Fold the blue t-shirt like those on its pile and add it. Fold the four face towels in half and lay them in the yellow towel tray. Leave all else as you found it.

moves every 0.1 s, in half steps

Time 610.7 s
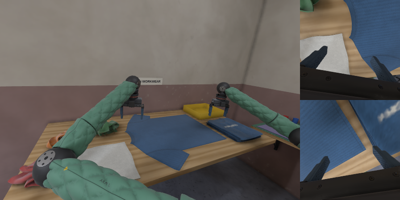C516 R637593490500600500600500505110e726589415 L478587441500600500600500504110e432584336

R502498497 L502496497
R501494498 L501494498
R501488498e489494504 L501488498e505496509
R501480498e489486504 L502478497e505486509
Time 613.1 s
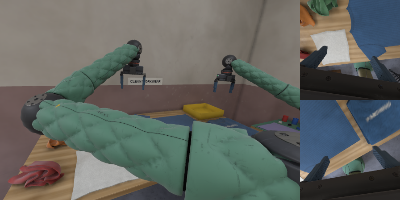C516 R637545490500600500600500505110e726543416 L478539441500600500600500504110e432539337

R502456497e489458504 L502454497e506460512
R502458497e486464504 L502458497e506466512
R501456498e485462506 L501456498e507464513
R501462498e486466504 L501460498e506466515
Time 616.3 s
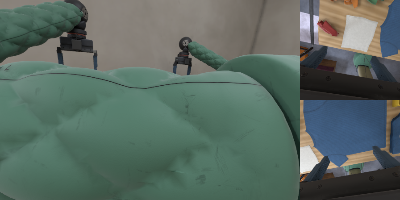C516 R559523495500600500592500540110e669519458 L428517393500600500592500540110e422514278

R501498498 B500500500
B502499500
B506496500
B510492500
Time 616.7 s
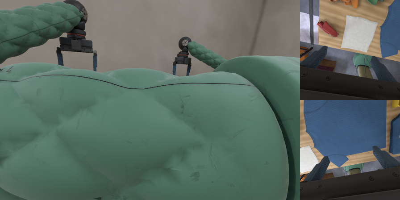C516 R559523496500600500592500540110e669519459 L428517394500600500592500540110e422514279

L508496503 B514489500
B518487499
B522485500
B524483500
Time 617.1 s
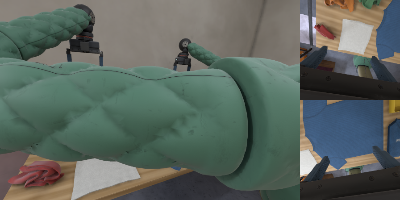C516 R561523508500600500592500540110e671519468 L431517405500600500592500540110e424514289

B526480500
B527480500
B527481500
B527481499
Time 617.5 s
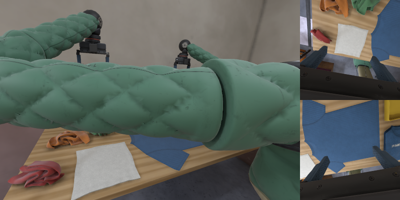C516 R565523522500600500592500540110e674519483 L434517420500600500592500540110e427514302

B525481500
B523483500
B521485500
B517487500
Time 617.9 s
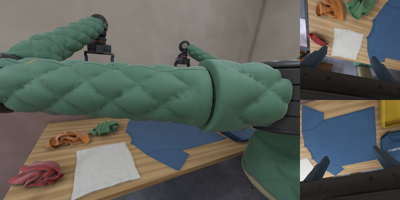C516 R567523534500600500592500540110e677519495 L436517431500600500592500540110e430514314

B514490500
B510493500
B505496500
hold
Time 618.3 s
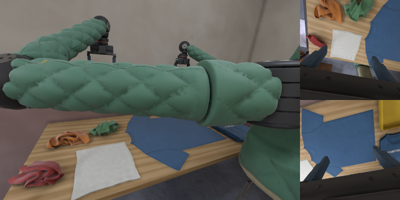C516 R568523538500600500592500540110e678519500 L437517436500600500592500540110e431514320

hold
hold
hold
hold
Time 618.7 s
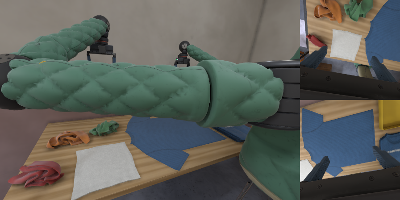C516 R568523538500600500592500540110e678519500 L437517435500600500592500540110e431514320

R508510506500494500500e500490500 L509508515502500501500e500498516
R514520508500488500493e512478502 L515522530503500502493e502492527
R522532515500480500500e523472500 L522536546505500504500e502506540
R524544522500474500488e526466500 L527546560508500503488e503514551
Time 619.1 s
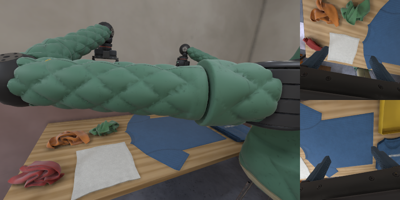C516 R571529541501600500586499551098e684515500 L440524444498600502592501540098e432513323

R524548524500474500500e526470500 L527552565508500503500e505524555
R524548524500474503495e516486502 L526552567508500503496e505524558
R523548523500474503500e510506500 L526554567509500502500e507524559
R523550523500472500495 L529552566508500503495
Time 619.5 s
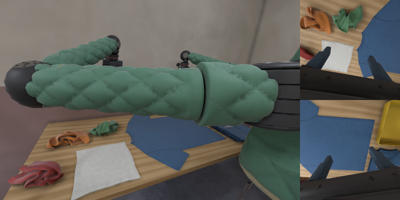C516 R575541546500600500574500567088e691511500 L446536459497600508592500540089e432517332

R523548523500472500500 L529550566508500503500
R524548524500474500495 L527550565508500503495
R525548523500474500500 L527550565508500503500
R524548522502474501495 L529552566509500505496
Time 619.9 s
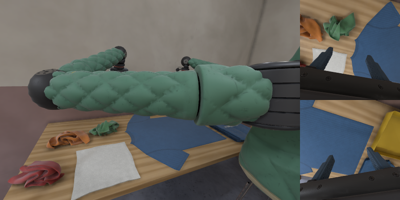C516 R580552552500600500558500581078e694516500 L451548474494599513592500540080e435522343

R523550523502474501500 L527552565509500505500
R524550524500472500495 L527552565508500503495
R524548524500474500500 L527550565508500503500
R525550523500474500495e493520499 L528554568508500503495
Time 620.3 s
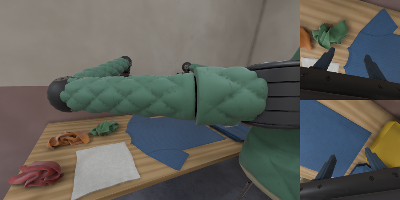C516 R585564557500600500541500591068e697521499 L457561489492598518592500540070e438528354

R524550522500472500500 L528550568508500503500
R523548523500472500495 L529550566509500505496
R523550523500474500500 L527554565509500505500
R523550523502474501495 L526552567509500502495e532528566
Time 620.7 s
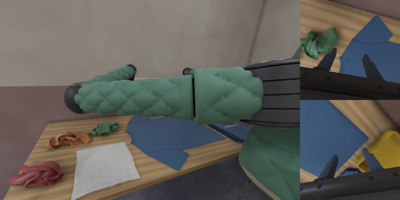C516 R589576563500600500521500598058e699525498 L462573504489597523592500540061e443534366

R524550524502472501500 L528552568509500502500
R524550524500472500495 L529552566509500505495
R525550523500474500500 L529554566509500505500
R523546523502474501495e482518501 L525548566508500503496
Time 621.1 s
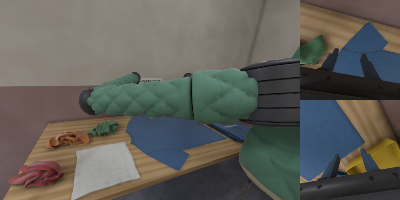C516 R594588569500600500500500600048e700530497 L468586519487595529592500540052e449540377

R523546523502474501500 L526548564508500503500
R523546523500474500495 L526550564508500503495
R522550520500472500500 L526552564508500503500
R521548522500472500495 L526552567509500505495
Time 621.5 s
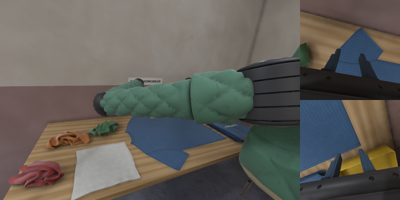C516 R599599574500600500478500598038e701533497 L474598534485593533592500540042e458546389

R523548523500474500500 L526552567509500505500e558526569
R519546521502476501500 L525550561508500503500e559522567
R518536517502480501500 L520538549506500502500
R511522512502484501500 L514526534506500502500
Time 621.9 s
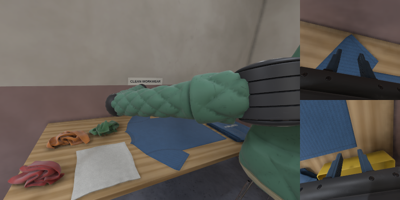C516 R603609579500600500462500593038e700537496 L479608547483591538592500540042e467550399

R505510504 L506510515
R500500497501498498497 L502500501502500501497
R498494496501500498497 L497496498500500500497
R498494496500500500500 L498496496500500500500
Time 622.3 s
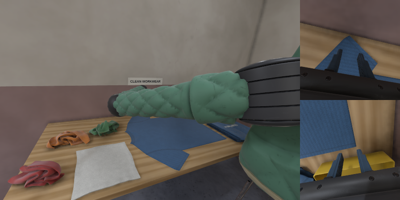C516 R603610579500600500460500592035e700538496 L479610549483591538592500540039e469551401

hold
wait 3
R500496497
R500494497 L500494497
R499492494
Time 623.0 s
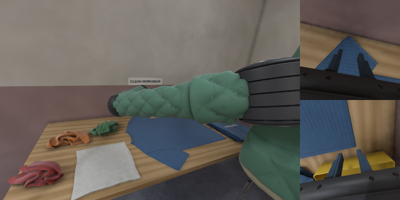C516 R603610579500600500460500592035e700538496 L479609549483591538592500540039e469551401

L498494496
R500496497
L500496497
hold
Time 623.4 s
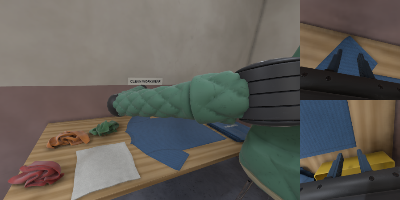C516 R603609579500600500460500592035e700538496 L479609548483591538592500540039e469551401

R500502497 L500502500
R501514496 L499514504
R502530494 L498530512
R504544495e466524501 L497544520
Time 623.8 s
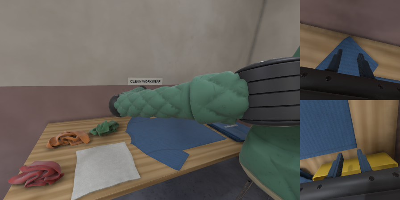C516 R604613579500600500460500592035e700540496 L479613550483591538592500540039e471552403

R504552495e467526499 L497552526
R505556494e466532498 L497556526
R503552492 L498550522
R502536494 L498536516503500500500
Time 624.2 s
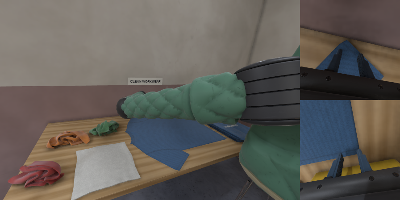C516 R604626578500600499460500592035e699545495 L478626556483591538592500540039e479557409

R501520496 L499520507
R501508496 L497506500
L500498497500500500500
hold
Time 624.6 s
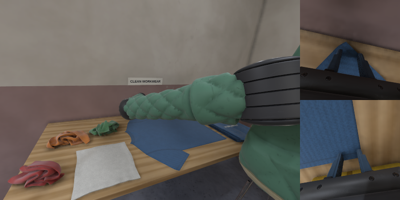C516 R605630578500600500460500592035e698546494 L478629558483591539592500540039e481558410

hold
hold
hold
R500498497 L500498497
R500500497 L498500499
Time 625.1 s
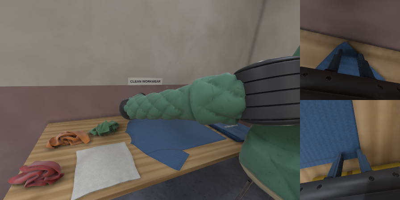C516 R605630578500600500460500592035e698547494 L478629558483591539592500540039e481558410

R500500497 L498500499
R500502497 L498500499
R500502497 L498502499
R500502497 L498502499
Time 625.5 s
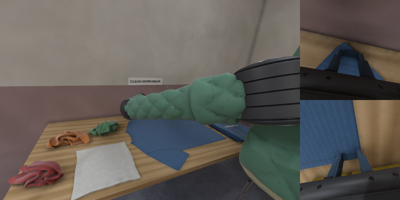C516 R605631578500600500460500592035e698547494 L478630558483591539592500540039e482558411

R500502497 L498502499
L498502499
L498504499
hold
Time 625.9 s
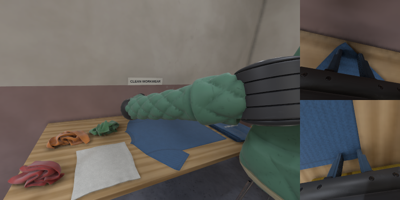C516 R605631578500600500460500592035e698547494 L478630559483591539592500540039e482559411

hold
hold
R500504497 L498504499
R500502497500500500495 L498502499500500500495
hold
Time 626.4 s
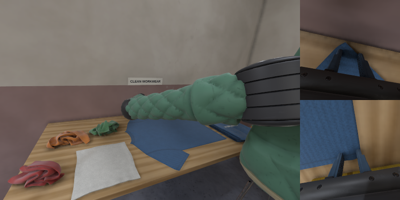C516 R605631578500600500460500592030e697548494 L478630559483591539592500540039e483559411

hold
hold
R500502497501500498496 L500504497500500500494
hold
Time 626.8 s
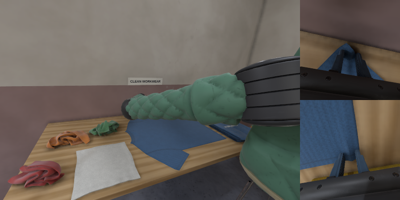C516 R605631578500600500460500592027e697547494 L478630559483591539592500540028e483559411

R498502496500500500494 L498502496500500500495
hold
R500502497502500501496 L500504497500500500495
hold
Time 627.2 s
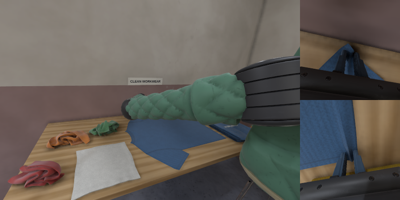C516 R605631578500600500460500592018e697547494 L478630559483591539592500540019e483559411

R500502497500500500495 L500504497500500500495
hold
R498502496500500500496 L498504496500500500495
hold
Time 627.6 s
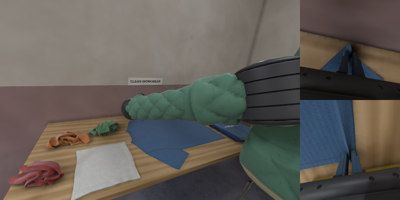C516 R605631578500600500460500592009e697548494 L478630559483590539592500540009e483559411

R500502497500500500497 L498504496500500500497
hold
hold
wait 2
R500502497502500501490
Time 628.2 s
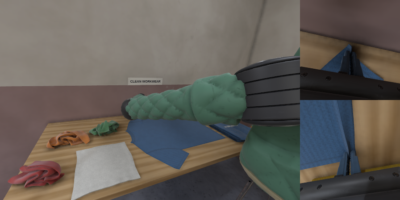C516 R605631578500600499460501592005e697548494 L478630559483590539592500540004e483559411

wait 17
R500504497
hold
R500502497
L498506496
hold
L498504496
hold
hold
hold
hold
hold
hold
hold
hold
hold
hold
hold
hold
hold
hold
hold
hold
R498504496
hold
R500502497
L498506496
hold
L498504496
hold
hold
hold
hold
hold
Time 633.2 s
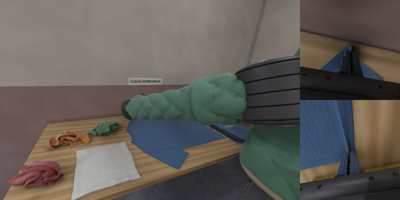C516 R605631578500600500460500592004e697548494 L478630559483590539592500540004e483559411

R498498496 L498492496
R498492496504498501500 L498478493
R499484494506498502500 L500458490502500501500
R502476491508500503500 L502442484
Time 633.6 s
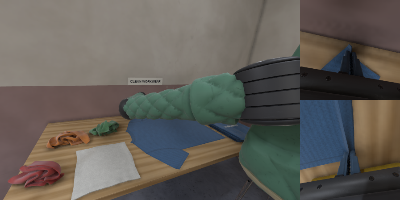C516 R605630578499600503460497591004e700547494 L477625558483590540592500540004e480558410

R500472490508500503500 L505438481502500501500
R502474491508500503500 L506440479503500502500
R502478491508500503500 L507446478
R502480491508500503500 L507450478503500500500e492486501
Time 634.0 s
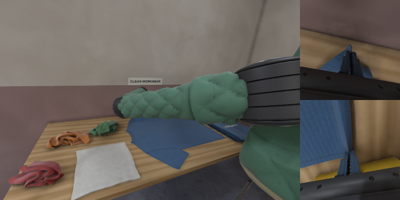C516 R605625576496600508460491591004e705545493 L479613554481589541592501540004e474554405

R502480491508500503500 L510452475503500500500e488484496
R504480488508500503500 L512452469502500501500
R504480485508500503500 L516452464502500501500
R505480484508500503500 L516454461503500500500
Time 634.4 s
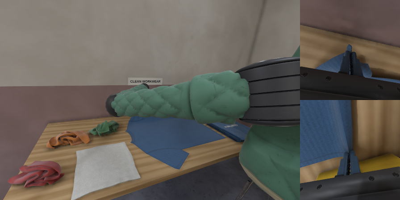C516 R606621574494599514460485591004e711544492 L482603547481588543592501540004e467550399

R505482484508500503500 L517458460503500500500
R505484484508500503500 L516462457503500502500
R507486485508500503500 L518470458
R508488483508500503500 L518474455503500500500
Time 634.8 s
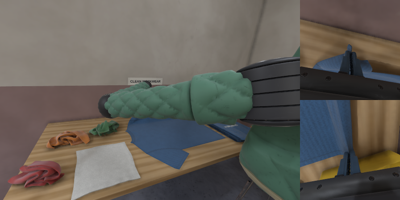C516 R608618571491598520461479589004e717543491 L486595538480587545592501540004e461549392

R505490484508500503500 L519476454503500500500e487498482
R507490482506500502500 L519478451e487496482
R506490479506500502500 L521478451502500501500e488500483
R508490481508500503500e506500499 L523480449e489502481
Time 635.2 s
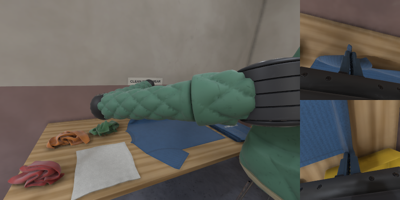C516 R609617567489596524461473588004e722543489 L491591528479586547592501540004e456548385

R507490482508500503500 L521482448503500500500
R507490482508500503500 L521482448503500500500
R506494479506500502500 L522488446502500501500
R508494481506500502500 L523492449502500501500
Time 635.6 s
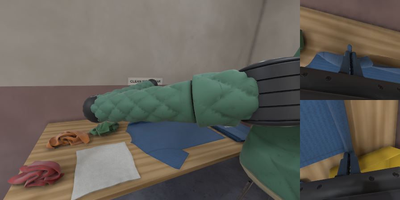C516 R611616564487595529462468587004e728542487 L496588517478585548592501540004e452548377

R508496481508500503500 L521496448502500501500
R507498482508500503500 L520498449503500500500e492504481
R507498482508500503500 L521502451e492504481
R508500481508500503500 L520504449502500501500e493508479
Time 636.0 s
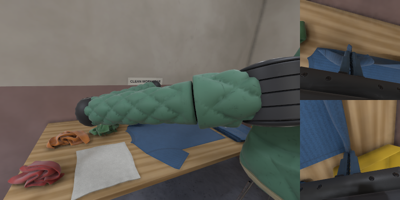C516 R612616560485593535463462585004e732542485 L500589506478584550592500540004e448549370

R508500481506498502500 L523506449502500501500e495512481
R507500482506500502500 L521510448502500501500e495512478
R507502482508500503500 L521514451502500501500
R507504482508500503500 L520514452503500500500
